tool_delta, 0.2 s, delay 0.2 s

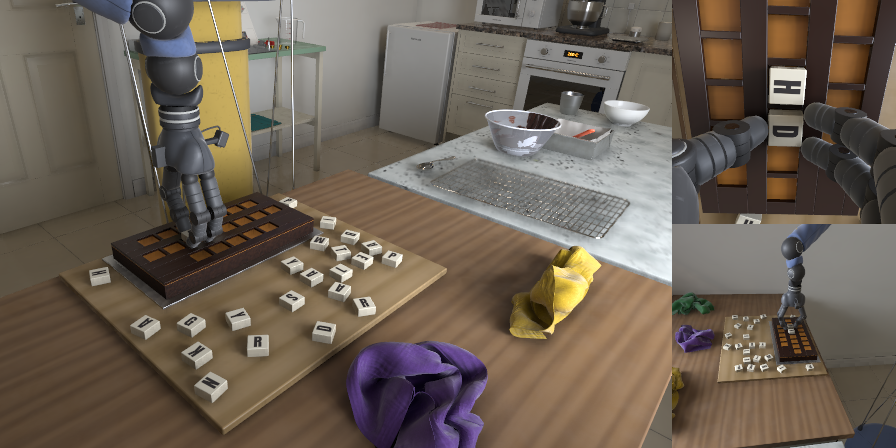R -227 406 749, 1 100 -1, 72 -1 -69, 28, tips 0 -25 177, 15 25 178, -15 26 178. Base. Camera 475, 2 46 89, 100 -4 0

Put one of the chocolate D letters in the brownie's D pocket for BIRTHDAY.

R495499495500500502504t500498500i500502500m500500500 B500500500
